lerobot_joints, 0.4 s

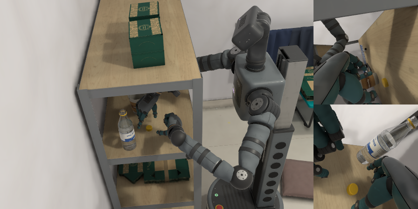R joints 66 27 -57 99 53 -74 14, 517 -12 56, 14 -1 -99, 72 69 9, 64, tips 15 -7 125, 15 100 125, 6 44 74, -10 40 66, -21 39 59. L joints 46 54 -45 110 114 -54 -116, 444 57 74, 64 -55 -53, 63 77 -3, 35, tips 15 -13 124, 15 -81 126, 6 -44 74, -10 -40 66, -21 -39 60. Torso joints 664. Camera 439 1040 1030, 2 -77 -64, -100 5 -8
{"right_j1.pos": 65.6, "right_j2.pos": 26.8, "right_j3.pos": -56.6, "right_j4.pos": 98.7, "right_j5.pos": 53.0, "right_j6.pos": -74.1, "right_j7.pos": 14.4, "right_grip.pos": 67, "right_thumb_x.pos": 15.3, "right_thumb_y.pos": -6.9, "right_thumb_z.pos": 124.5, "right_index_x.pos": 14.6, "right_index_y.pos": 100.2, "right_index_z.pos": 125.2, "right_middle_x.pos": 6.4, "right_middle_y.pos": 43.6, "right_middle_z.pos": 73.9, "right_ring_x.pos": -9.6, "right_ring_y.pos": 40.4, "right_ring_z.pos": 65.9, "right_little_x.pos": -21.3, "right_little_y.pos": 38.9, "right_little_z.pos": 59.4, "left_j1.pos": 46.0, "left_j2.pos": 54.1, "left_j3.pos": -44.6, "left_j4.pos": 109.7, "left_j5.pos": 114.2, "left_j6.pos": -53.6, "left_j7.pos": -116.5, "left_grip.pos": 36, "left_thumb_x.pos": 14.8, "left_thumb_y.pos": -12.7, "left_thumb_z.pos": 124.3, "left_index_x.pos": 14.6, "left_index_y.pos": -81.2, "left_index_z.pos": 125.7, "left_middle_x.pos": 6.4, "left_middle_y.pos": -43.9, "left_middle_z.pos": 73.8, "left_ring_x.pos": -9.7, "left_ring_y.pos": -40.3, "left_ring_z.pos": 66.3, "left_little_x.pos": -21.0, "left_little_y.pos": -38.7, "left_little_z.pos": 59.9, "t1.pos": 664.4}

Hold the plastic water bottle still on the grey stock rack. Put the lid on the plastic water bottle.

{"right_j1.pos": 62.9, "right_j2.pos": 27.6, "right_j3.pos": -51.0, "right_j4.pos": 97.8, "right_j5.pos": 53.8, "right_j6.pos": -71.2, "right_j7.pos": 25.2, "right_grip.pos": 66, "right_thumb_x.pos": 15.5, "right_thumb_y.pos": -7.5, "right_thumb_z.pos": 123.9, "right_index_x.pos": 14.7, "right_index_y.pos": 100.2, "right_index_z.pos": 125.2, "right_middle_x.pos": 5.7, "right_middle_y.pos": 43.7, "right_middle_z.pos": 73.5, "right_ring_x.pos": -9.6, "right_ring_y.pos": 40.4, "right_ring_z.pos": 66.0, "right_little_x.pos": -21.1, "right_little_y.pos": 38.9, "right_little_z.pos": 59.6, "left_j1.pos": 45.9, "left_j2.pos": 54.1, "left_j3.pos": -44.7, "left_j4.pos": 109.7, "left_j5.pos": 114.1, "left_j6.pos": -53.5, "left_j7.pos": -116.6, "left_grip.pos": 37, "left_thumb_x.pos": 14.7, "left_thumb_y.pos": -12.7, "left_thumb_z.pos": 125.0, "left_index_x.pos": 14.6, "left_index_y.pos": -81.0, "left_index_z.pos": 125.7, "left_middle_x.pos": 6.5, "left_middle_y.pos": -43.9, "left_middle_z.pos": 73.9, "left_ring_x.pos": -9.7, "left_ring_y.pos": -40.4, "left_ring_z.pos": 66.3, "left_little_x.pos": -20.8, "left_little_y.pos": -38.7, "left_little_z.pos": 59.9, "t1.pos": 665.0}
